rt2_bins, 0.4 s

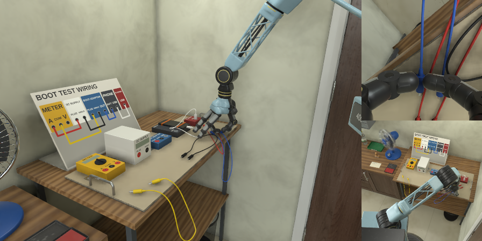R 547 -518 24, 5 -6 -100, 84 55 1, 4, tips 0 -16 158, 30 118 162, 0 11 160, -30 119 162. Base. Camera 449 605 452, 24 -92 -32, -97 -26 0

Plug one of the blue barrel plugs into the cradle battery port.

0 128 128 142 128 128 128 255 128 129 127 128 126 130 128 126 126 128 125 130 128 128 128
